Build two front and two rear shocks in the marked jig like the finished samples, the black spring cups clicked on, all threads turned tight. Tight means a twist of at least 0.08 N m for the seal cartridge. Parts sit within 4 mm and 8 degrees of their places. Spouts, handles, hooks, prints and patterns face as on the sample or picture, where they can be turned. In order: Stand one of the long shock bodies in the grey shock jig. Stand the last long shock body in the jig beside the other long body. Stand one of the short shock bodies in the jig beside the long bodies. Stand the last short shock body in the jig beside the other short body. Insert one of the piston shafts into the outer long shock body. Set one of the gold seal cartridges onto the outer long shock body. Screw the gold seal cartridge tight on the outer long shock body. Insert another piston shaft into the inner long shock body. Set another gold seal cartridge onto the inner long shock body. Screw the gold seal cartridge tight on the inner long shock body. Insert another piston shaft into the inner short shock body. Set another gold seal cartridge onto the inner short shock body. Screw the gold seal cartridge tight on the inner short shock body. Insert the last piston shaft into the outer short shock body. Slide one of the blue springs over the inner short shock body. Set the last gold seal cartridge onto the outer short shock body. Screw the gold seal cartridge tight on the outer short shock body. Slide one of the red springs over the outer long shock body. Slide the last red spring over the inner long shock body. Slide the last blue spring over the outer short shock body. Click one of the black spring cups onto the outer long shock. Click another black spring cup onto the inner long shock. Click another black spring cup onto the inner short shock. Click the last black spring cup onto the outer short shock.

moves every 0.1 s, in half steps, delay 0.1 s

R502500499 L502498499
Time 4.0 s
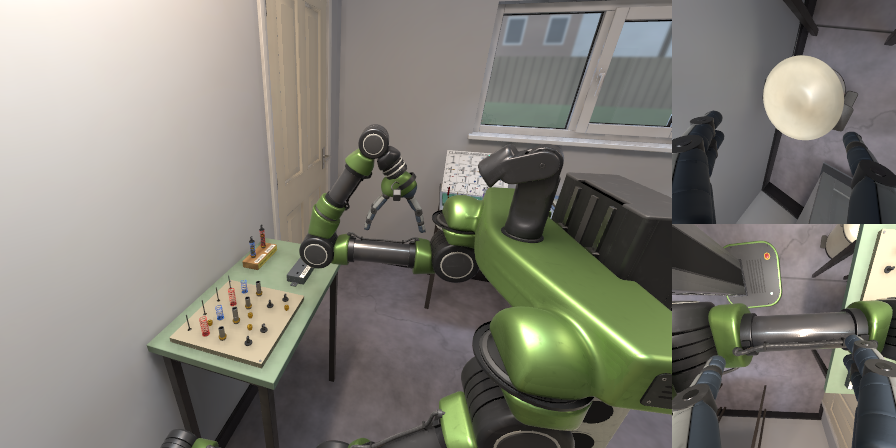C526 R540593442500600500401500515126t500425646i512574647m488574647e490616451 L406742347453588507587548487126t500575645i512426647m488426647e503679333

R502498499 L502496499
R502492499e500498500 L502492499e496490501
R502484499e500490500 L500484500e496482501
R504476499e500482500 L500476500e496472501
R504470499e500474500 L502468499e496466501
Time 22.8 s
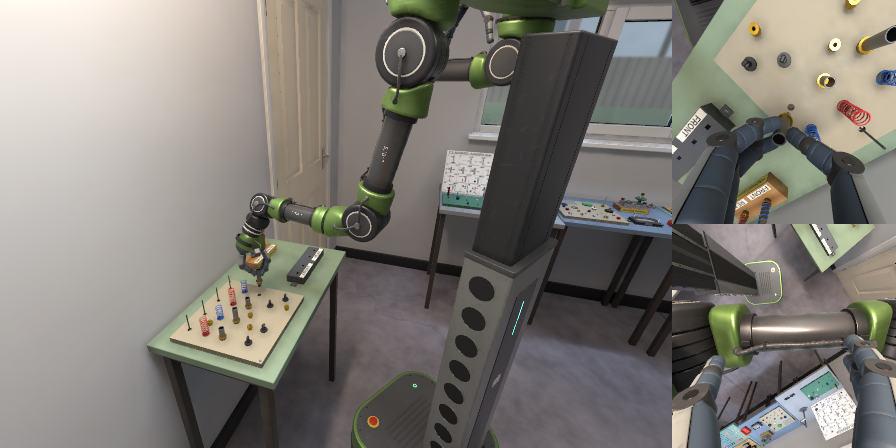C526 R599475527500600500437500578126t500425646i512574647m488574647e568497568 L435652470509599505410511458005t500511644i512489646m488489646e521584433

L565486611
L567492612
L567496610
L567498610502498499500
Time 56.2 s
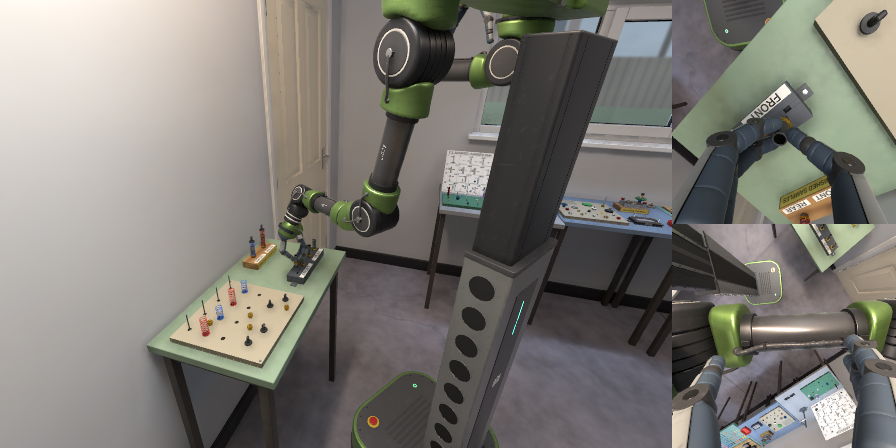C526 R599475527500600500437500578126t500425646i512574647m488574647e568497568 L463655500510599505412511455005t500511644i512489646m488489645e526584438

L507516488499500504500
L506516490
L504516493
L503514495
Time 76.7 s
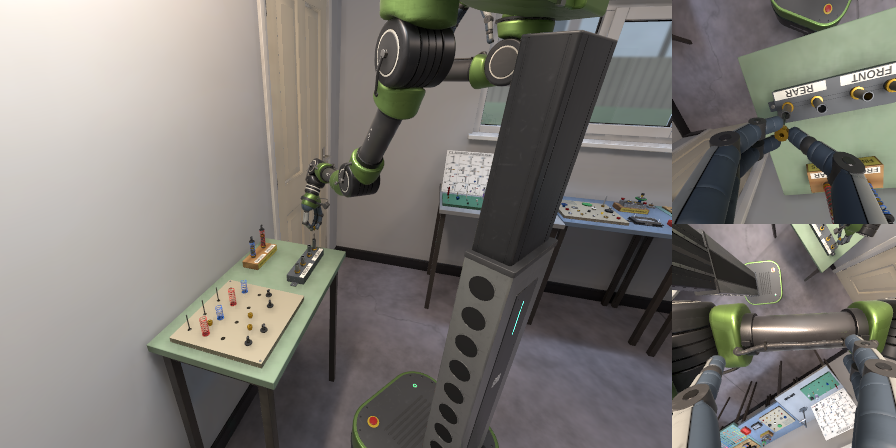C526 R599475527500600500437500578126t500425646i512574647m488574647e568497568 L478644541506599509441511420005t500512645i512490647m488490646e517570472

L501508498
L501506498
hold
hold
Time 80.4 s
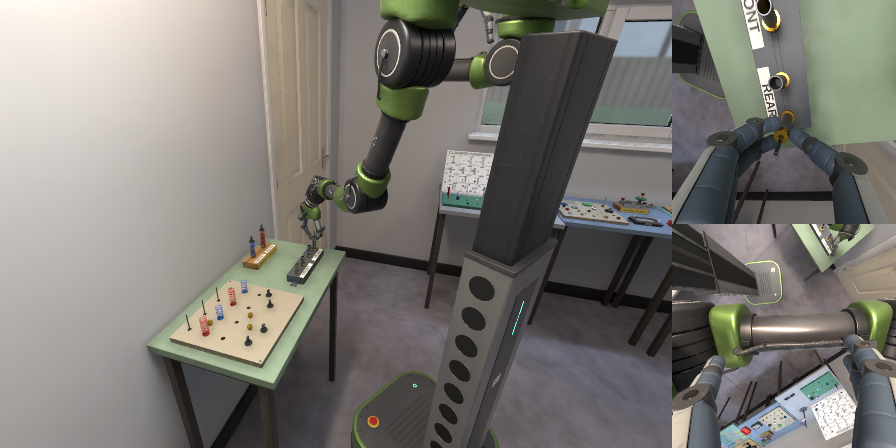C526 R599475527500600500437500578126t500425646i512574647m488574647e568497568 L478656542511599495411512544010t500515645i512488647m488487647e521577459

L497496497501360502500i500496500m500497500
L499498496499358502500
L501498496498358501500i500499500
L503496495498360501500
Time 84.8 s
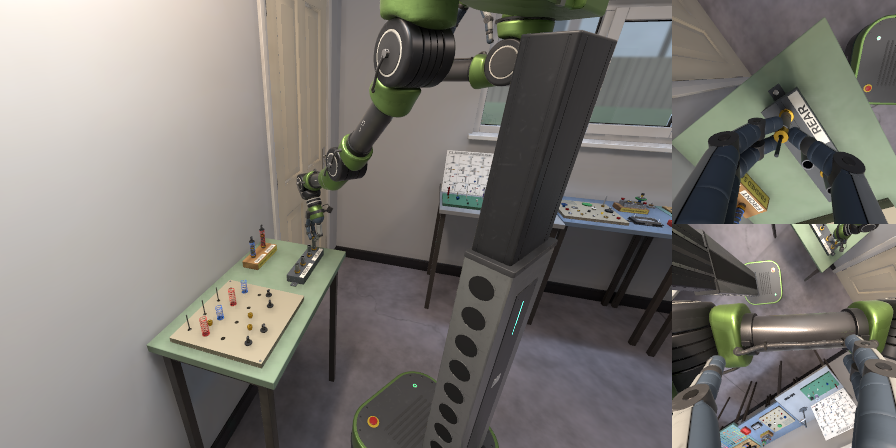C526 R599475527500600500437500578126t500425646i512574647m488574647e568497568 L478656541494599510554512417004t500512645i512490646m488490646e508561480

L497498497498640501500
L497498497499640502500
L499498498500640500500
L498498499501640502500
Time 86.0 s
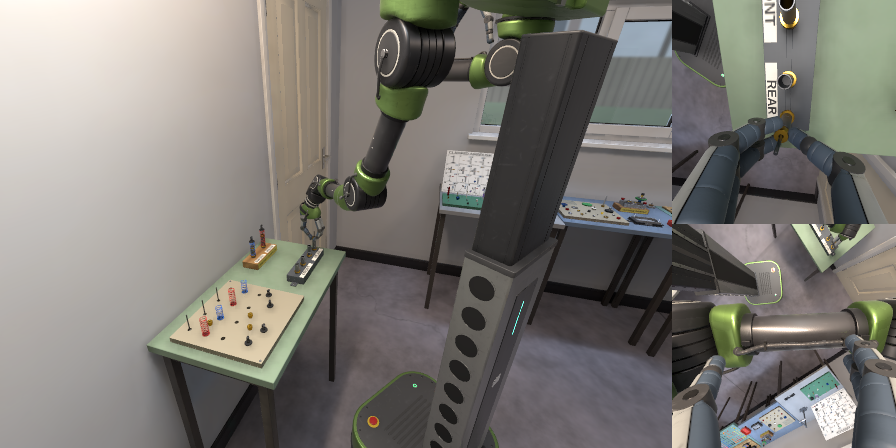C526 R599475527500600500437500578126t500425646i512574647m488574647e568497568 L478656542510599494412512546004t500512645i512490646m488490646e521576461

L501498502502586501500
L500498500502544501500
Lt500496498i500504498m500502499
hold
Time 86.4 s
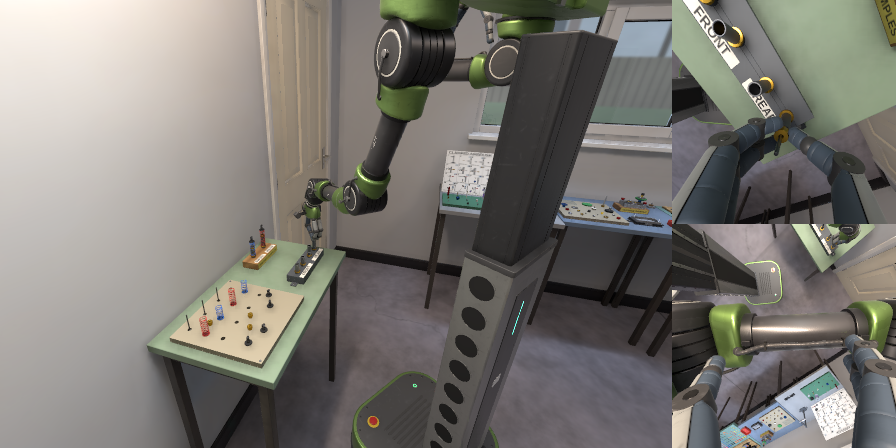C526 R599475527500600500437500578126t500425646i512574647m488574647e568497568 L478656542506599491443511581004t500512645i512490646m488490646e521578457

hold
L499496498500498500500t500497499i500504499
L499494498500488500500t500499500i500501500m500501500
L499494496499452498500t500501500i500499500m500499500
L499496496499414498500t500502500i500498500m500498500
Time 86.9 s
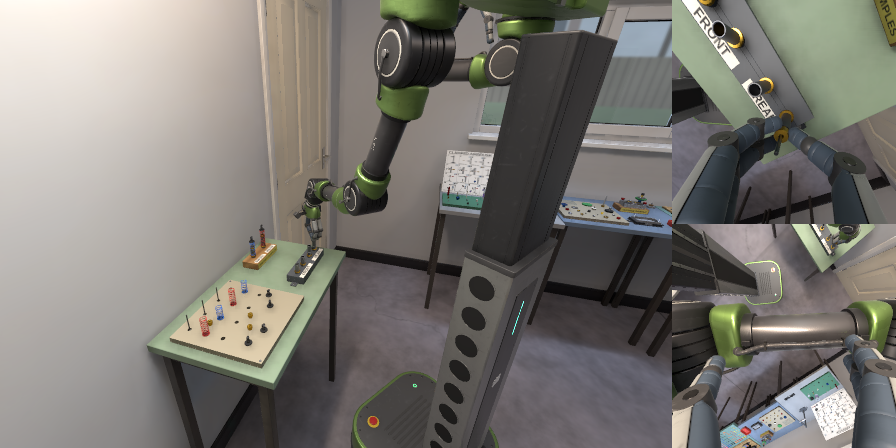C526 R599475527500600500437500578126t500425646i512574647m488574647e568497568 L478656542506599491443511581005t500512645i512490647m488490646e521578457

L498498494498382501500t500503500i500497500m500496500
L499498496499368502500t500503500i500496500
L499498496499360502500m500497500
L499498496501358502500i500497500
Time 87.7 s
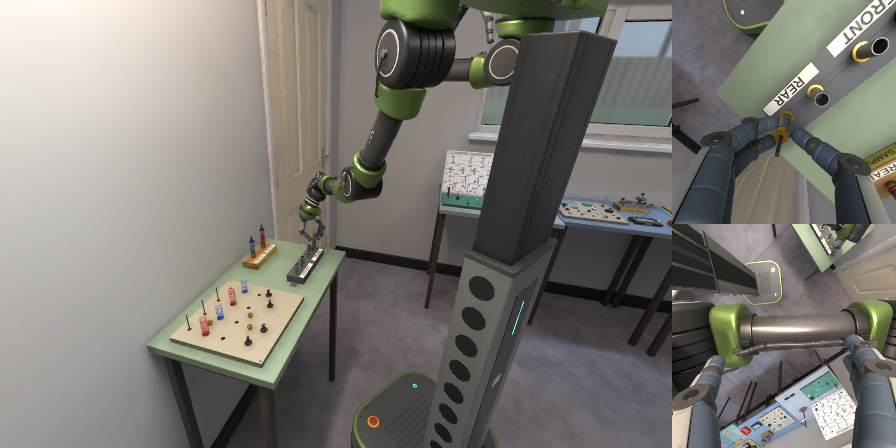C526 R599475527500600500437500578126t500425646i512574647m488574647e568497568 L478656541510599506413512451016t500517645i512484647m488484646e518571470

L503496495498358501500
L505498495498358501500
L505496495499360498500
L505496496499360498500
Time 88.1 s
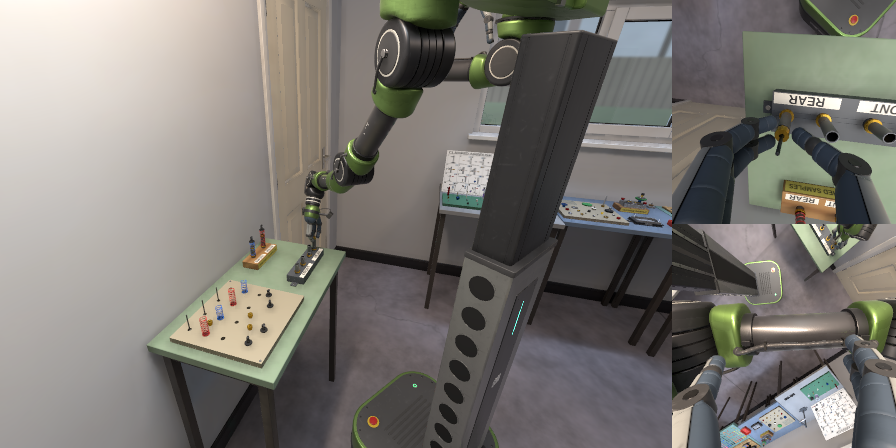C526 R599475527500600500437500578126t500425646i512574647m488574647e568497568 L478656541502599511480511403016t500517645i512484647m488484646e513563479

L505496496500360500500
L504496499500360500500
L503498497499360498500
L504498499499358498500
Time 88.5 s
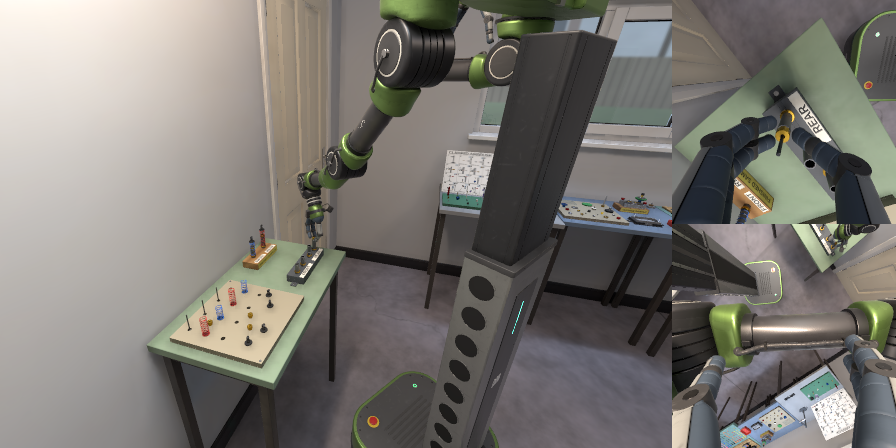C526 R599475527500600500437500578126t500425646i512574647m488574647e568497568 L479656542493599509559512420016t500517645i512484647m488484646e508560481

L504498499499358498500
L504498499500360500500
L502496499500360500500
L501498502502360499500
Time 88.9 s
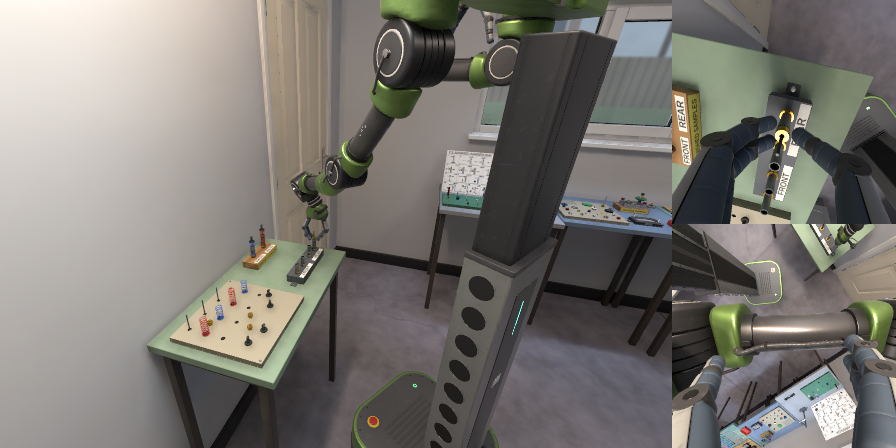C526 R599475527500600500437500578126t500425646i512574647m488574647e568497568 L479656542489599500599511492016t500517645i512484647m488484646e508566473

L501498502502358499500
L500498500502358499500
L498498499500360500500
L498498499500360500500
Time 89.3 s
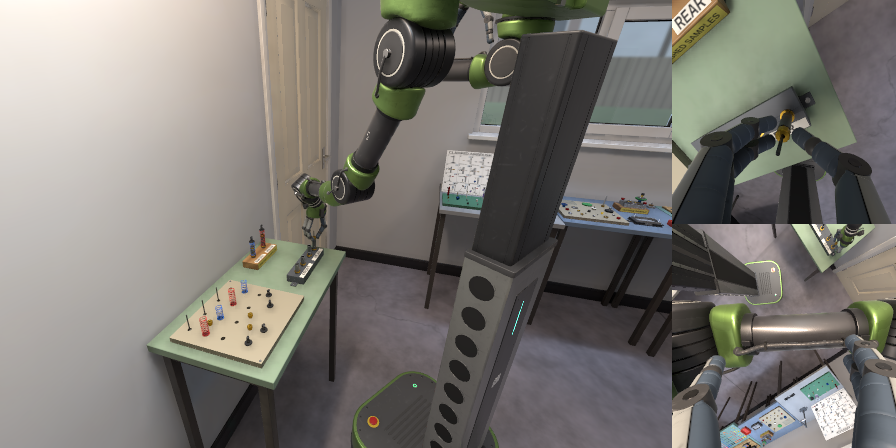C526 R599475527500600500437500578126t500425646i512574647m488574647e568497568 L479655542491599492578512561016t500517645i512484647m488484646e513573463

L498498501502364501500
L500498500502368501500i500501500
L500498500502398501500t500496500i500505500m500504500
hold
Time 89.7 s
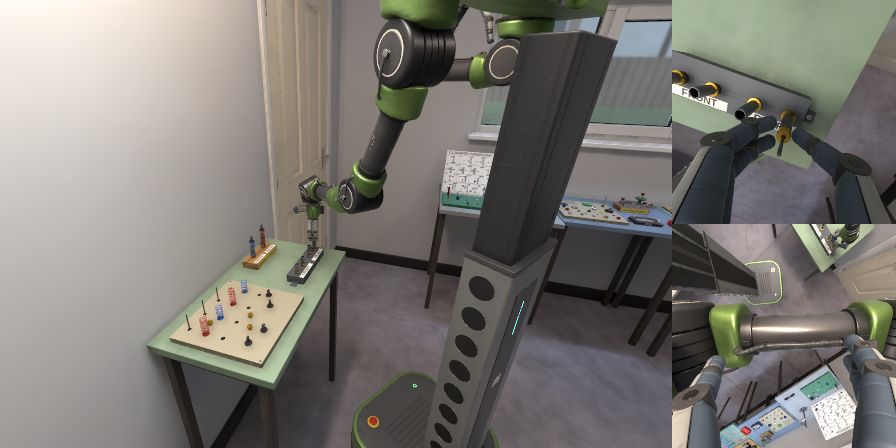C526 R599475527500600500437500578126t500425646i512574647m488574647e568497568 L478655542501599488497512599016t500517645i512484647m488484646e519577457

L502500499502484501500t500496500i500506500m500505500
L502498499500508500500t500496500i500506500m500505500
L501498498500538500500t500501500i500506500m500505500
L503498497500576500500t500498499i500502499m500501499
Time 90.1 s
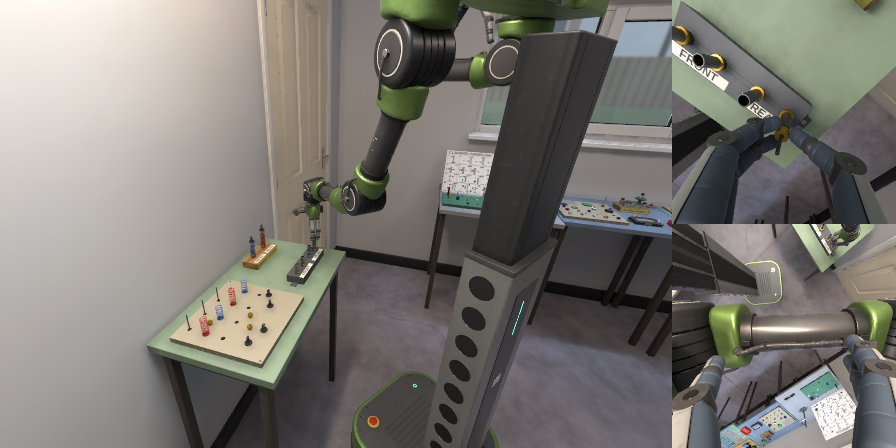C526 R599475527500600500437500578126t500425646i512574647m488574647e568497568 L478655543503599489475511596008t500514646i512489647m488488647e520578456

L505500496500608500500t500494497i500503497m500503498
L506500498500628500500t500490496i500504497m500504498
L506498498502636499500i500505497
L503498497501640498500i500507498
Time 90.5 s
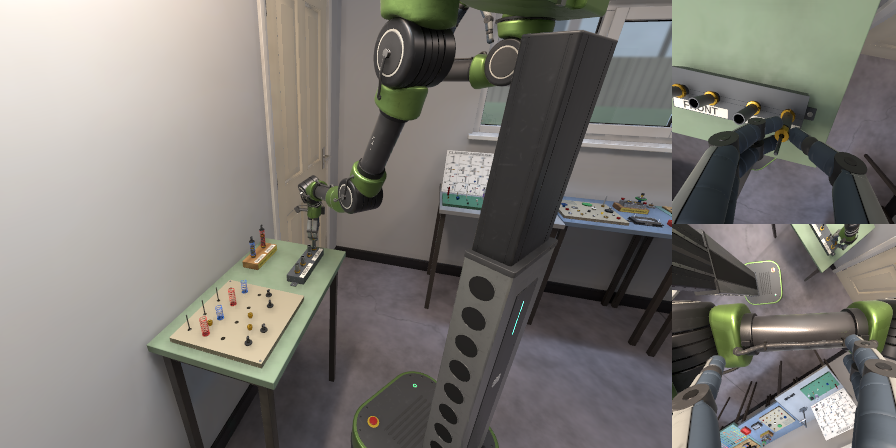C526 R599475527500600500437500578126t500425646i512574647m488574647e568497568 L479656542496599488529512595005t500512645i512490646m488490646e517576459

L503498497501640498500t500494498i500507497m500504498
L503498495501640498500
L503498495499640498500
L502498493500640500500
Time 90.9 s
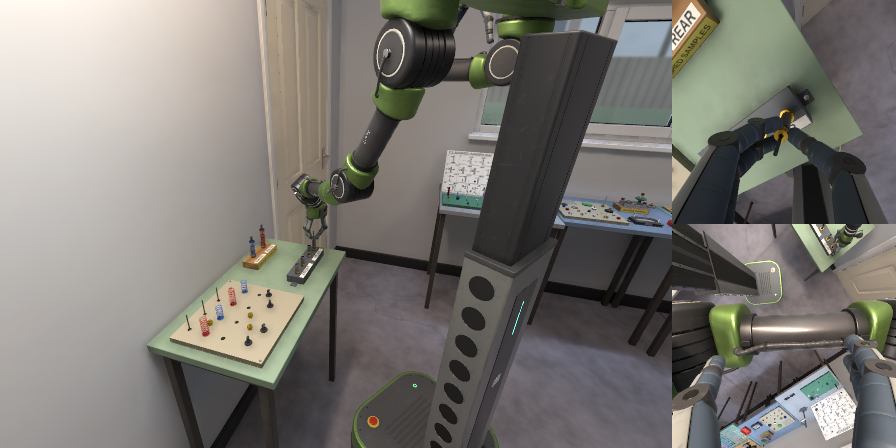C526 R599475527500600500437500578126t500425646i512574647m488574647e568497568 L479656542490599495590511542005t500512644i512490646m488490646e511571466

L502496493500640500500
L500496494499640498500
L500496494499640498500
L498496494498638499500
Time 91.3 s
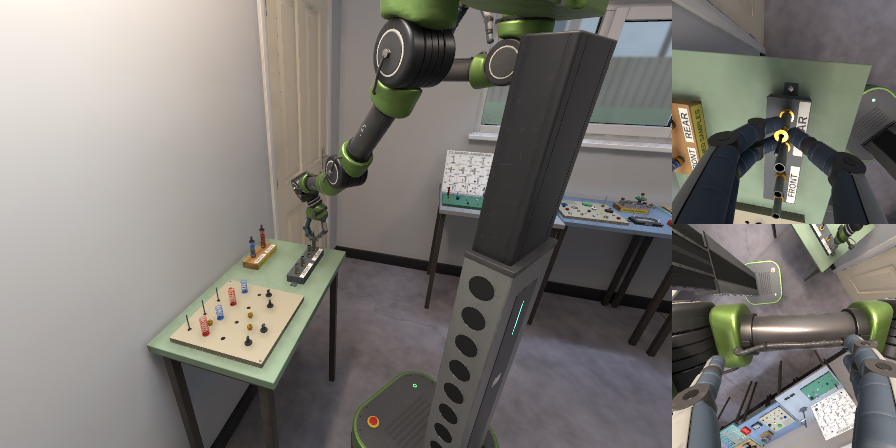C526 R599475527500600500437500578126t500425646i512574647m488574647e568497568 L479656541489599505591512460005t500512645i512490646m488490646e508564476

L500498494500638500500
L498496494500640500500
L498498494500640500500t500495498i500505498m500502499
L497498497498640501500t500494498i500506498m500503499
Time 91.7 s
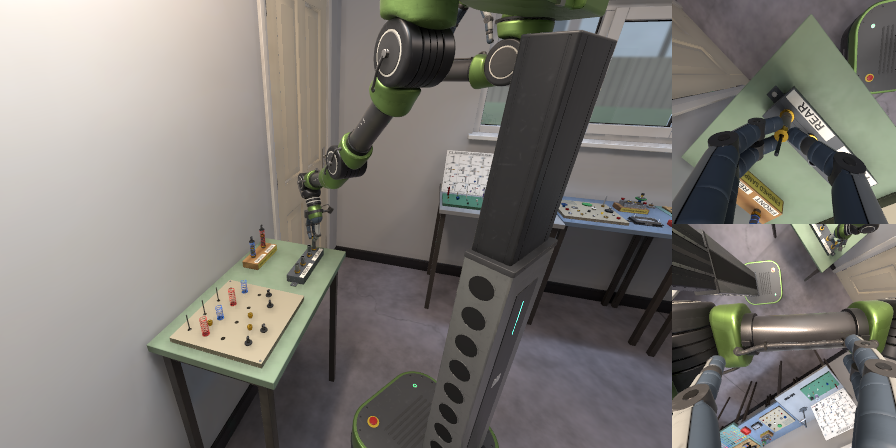C526 R599475527500600500437500578126t500425646i512574647m488574647e568497568 L478656541497599511532512406005t500512645i512490646m488490645e509560481

L497498497499640502500t500493497
L498498499501640502500m500504499
L498498499501640502500
L498498499500640500500
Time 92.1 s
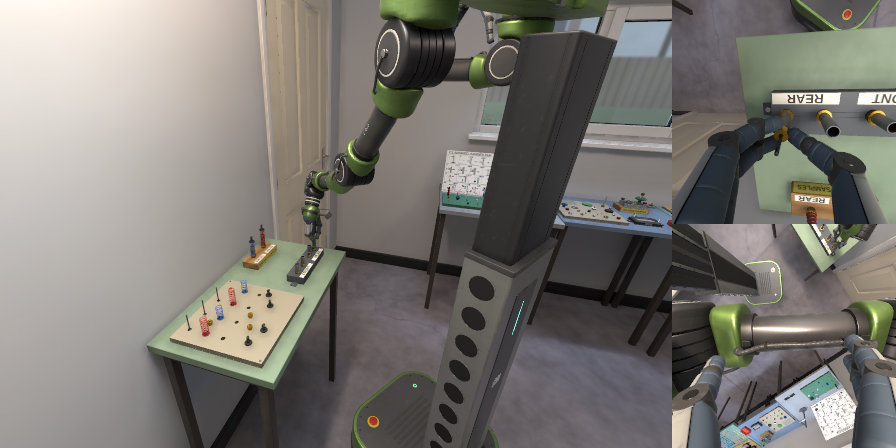C526 R599475527500600500437500578126t500425646i512574647m488574647e568497568 L478656541505599510460511409005t500512644i512490646m488490646e514566477

L499498498501638502500
L500498500501638502500
L500498500501640502500
L501498502500640500500
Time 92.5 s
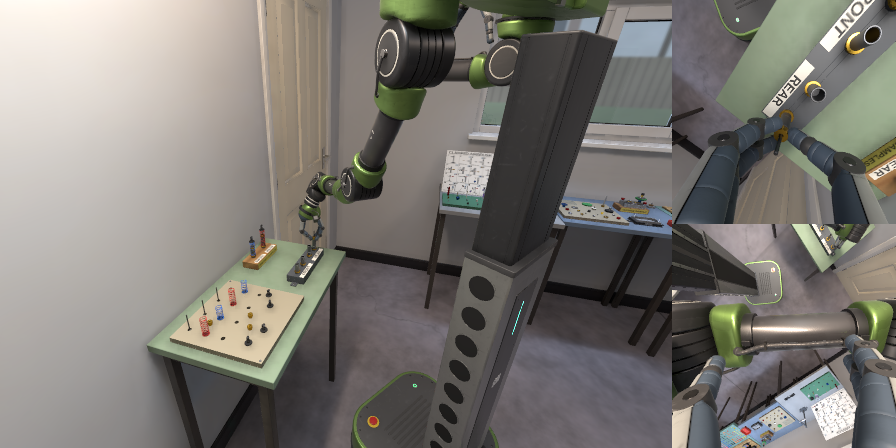C526 R599475527500600500437500578126t500425646i512574647m488574647e568497568 L478656542512599502403512479005t500512644i512490646m488490646e519573467

L500498500501638502500
L502498501502632501500
L502498501502616501500
L500498500502576501500t500495498
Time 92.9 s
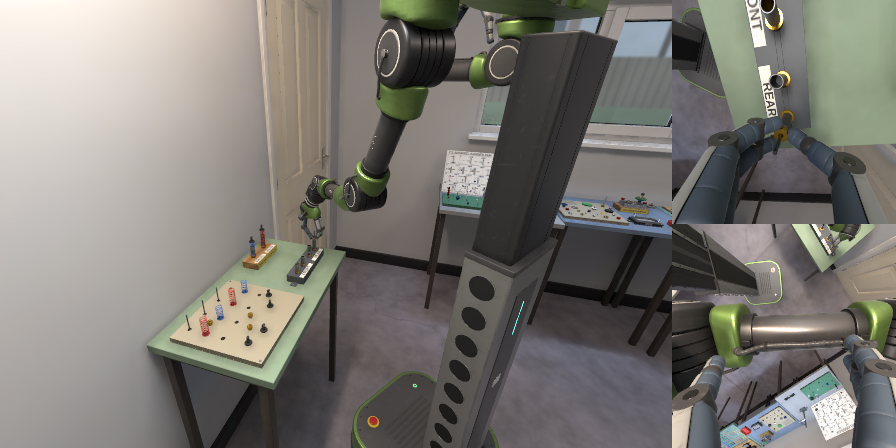C526 R599475527500600500437500578126t500425646i512574647m488574647e568497568 L478656542510599493414512550005t500512644i512490647m488490646e521577459

Lt500497499i500505498m500502499
hold
hold
hold
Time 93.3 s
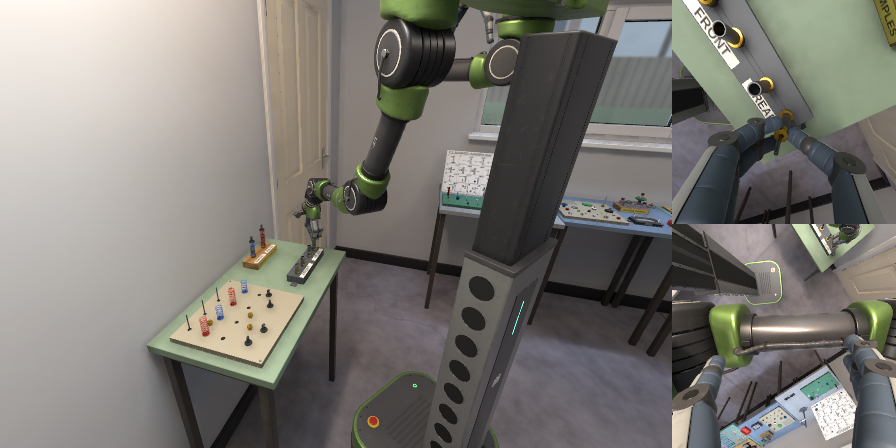C526 R599475527500600500437500578126t500425646i512574647m488574647e568497568 L478656543506599491443511581005t500512645i512490646m488490646e521578457

Lt500497499i500503499m500501500
L499498498499490498500t500499500i500501500
L499498496499456498500t500501500i500499500m500499500
L499498496500418500500t500503500i500498500m500498500
L500498494500386500500t500503500i500496500m500496500
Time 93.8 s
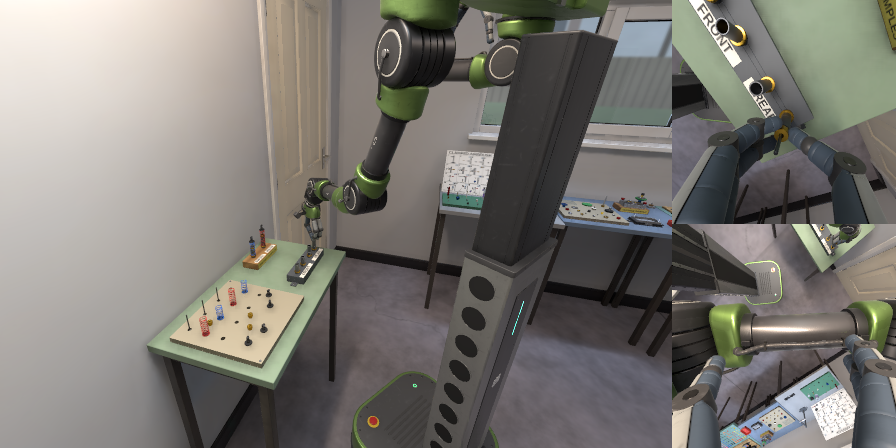C526 R599475527500600500437500578126t500425646i512574647m488574647e568497568 L478656542507599491440512579006t500513645i512489647m488489646e521578458

L500498494501370502500i500497500
L498498494501362502500t500502500
L499498496499360502500t500501500i500497500
L499498496498360501500m500499500
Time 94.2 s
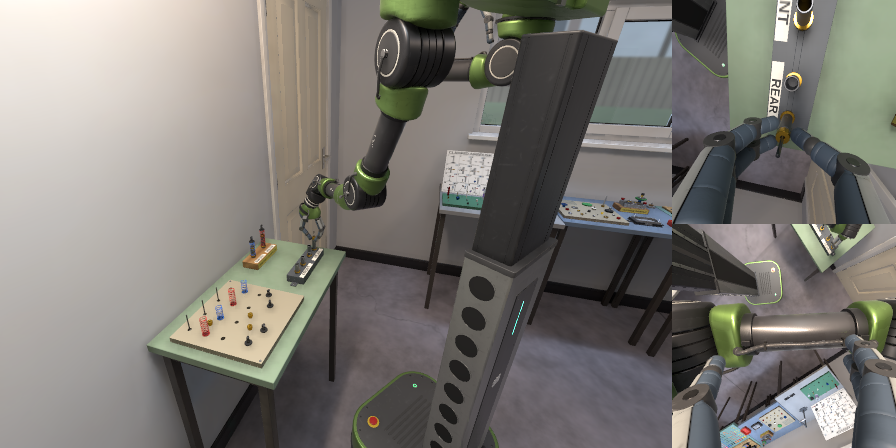C526 R599475527500600500437500578126t500425646i512574647m488574647e568497568 L478656541512599498402512515013t500516645i512486647m488485646e521576462

L501496496498358501500t500501500m500499500
L503496495498358501500
L503496495498358501500
L502498493498360501500
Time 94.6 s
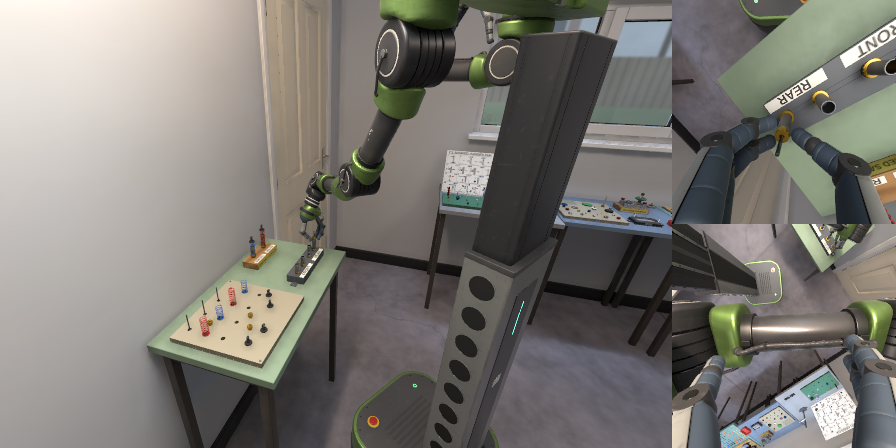C526 R599475527500600500437500578126t500425646i512574647m488574647e568497568 L478656541510599507418512444016t500517645i512484647m488485646e517569473

L505498495498360501500
L505496495498360501500
L505496496498360501500
L503496497499360498500
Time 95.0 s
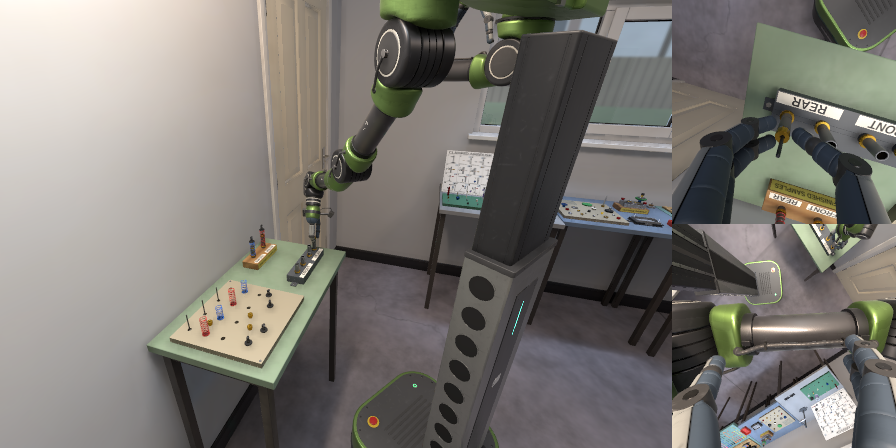C526 R599475527500600500437500578126t500425646i512574647m488574647e568497568 L478656541500599512498512401016t500517645i512483647m488484646e511561481

L503496497499360498500
L503496497499358498500
L504496499499358498500
L504498499500360500500
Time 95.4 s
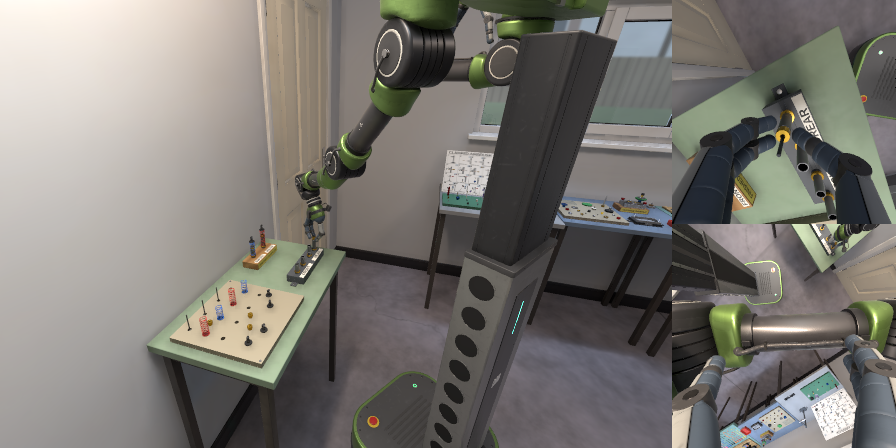C526 R599475527500600500437500578126t500425646i512574647m488574647e568497568 L479656542492599508573511433016t500517645i512483647m488484646e507560480

L504498501500360500500
L502498499500360500500
L501498502501358498500
L500498500501360498500
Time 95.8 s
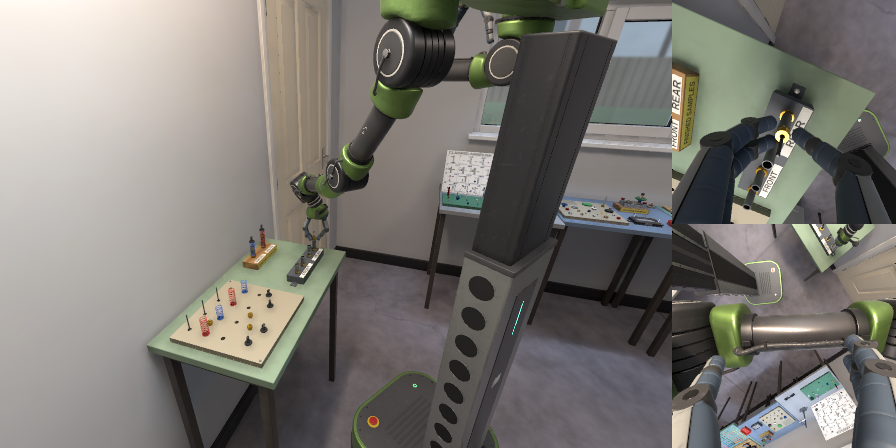C526 R599475527500600500437500578126t500425646i512574647m488574647e568497568 L479656542489599498599512511016t500517645i512483647m488484646e509568471

L500498500502360499500
L499498498500360500500
L500498500500360500500
L498498501500362500500
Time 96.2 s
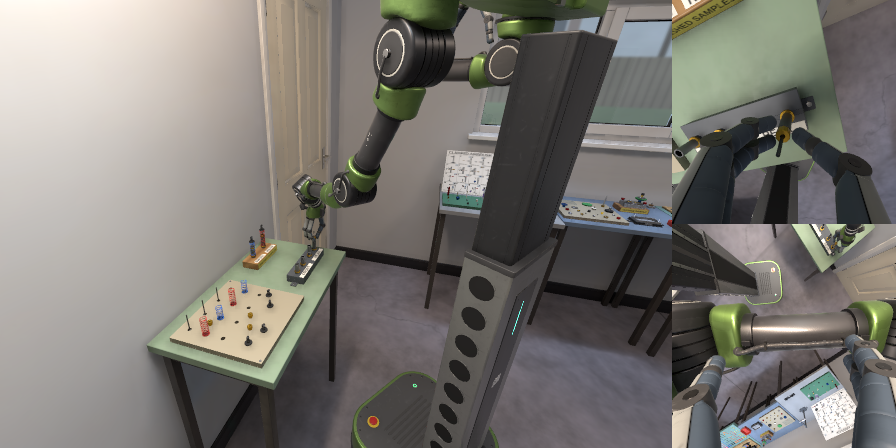C526 R599475527500600500437500578126t500425646i512574647m488574647e568497568 L478656542494599490557511581016t500517645i512483647m488484646e514575461

L498498501501366502500
L498498501502394501500t500496501i500506500m500504501
L501498502502438501500
L502498499502480499500t500496500m500505500
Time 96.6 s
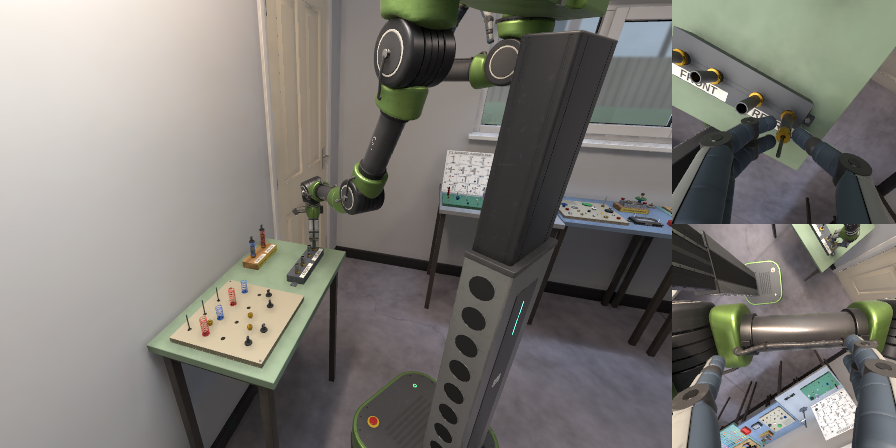C526 R599475527500600500437500578126t500425646i512574647m488574647e568497568 L478656542503599488483512598015t500517645i512484647m488485646e519577457

L501498498500506500500t500494500i500506500m500506500
L503500497500536500500t500499500i500506500m500504500
L503500497500572500500t500498499i500502499m500502499
L505500496500606500500t500495497i500503497m500504497
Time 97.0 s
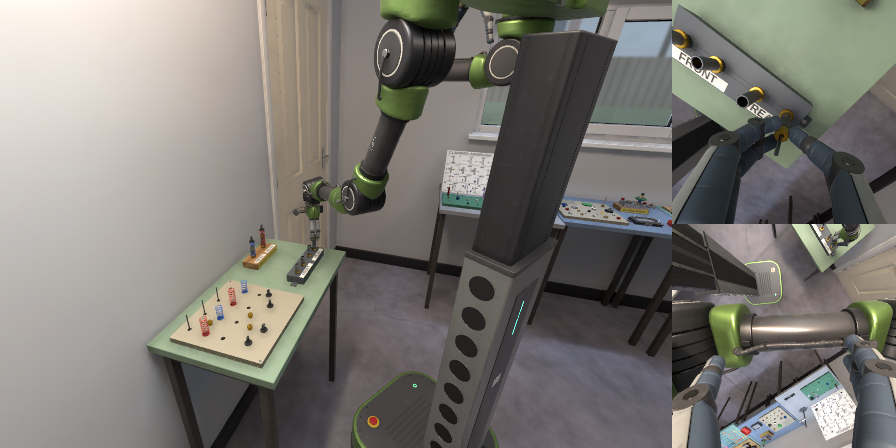C526 R599475527500600500437500578126t500425646i512574647m488574647e568497568 L478656543503599489480511597007t500513646i512490648m488489648e519578457

L505500496502626499500t500491496i500504497m500506497
L506498498502636499500t500490496i500506497m500506497
L503498497502638499500m500505498
L503496497502640499500t500493497i500507497
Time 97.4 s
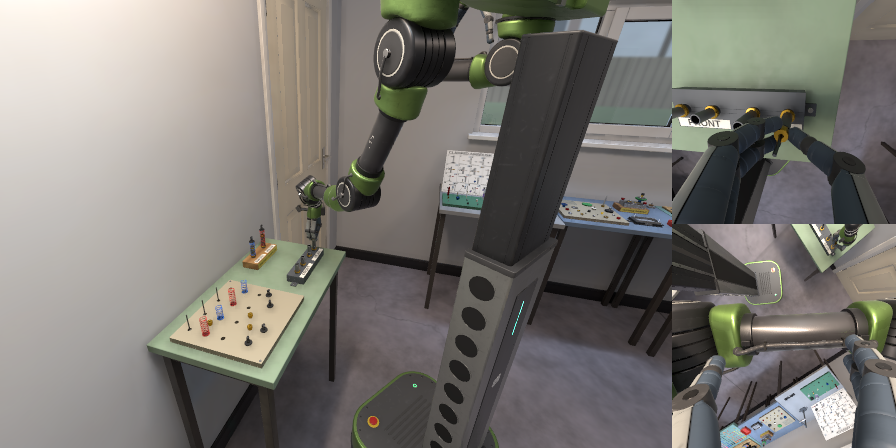C526 R599475527500600500437500578126t500425646i512574647m488574647e568497568 L479656542496599489537512592005t500512645i512490646m488490646e516575460

L503496497501640498500t500493497
L503498495501640498500
L502498493499640498500
L502498493500640500500
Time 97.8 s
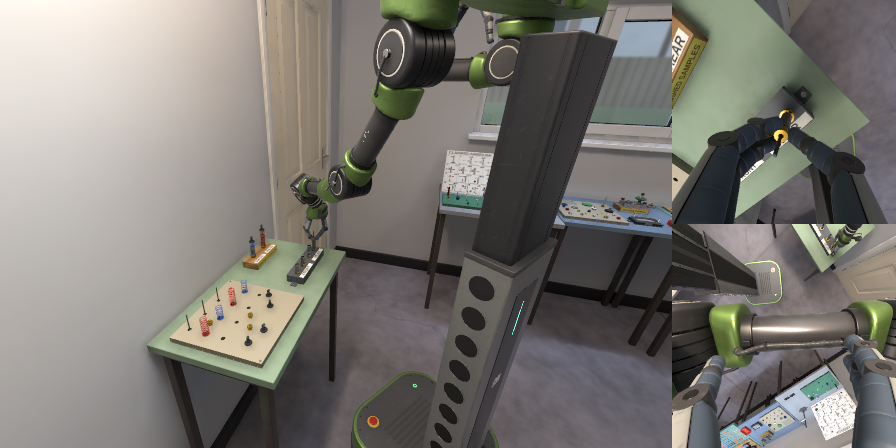C526 R599475527500600500437500578126t500425646i512574647m488574647e568497568 L479656542489599497596511524004t500512645i512490646m488490646e510569469

L500496494500640500500
L500496494500640500500
L500496494499640498500
L498496494499640498500
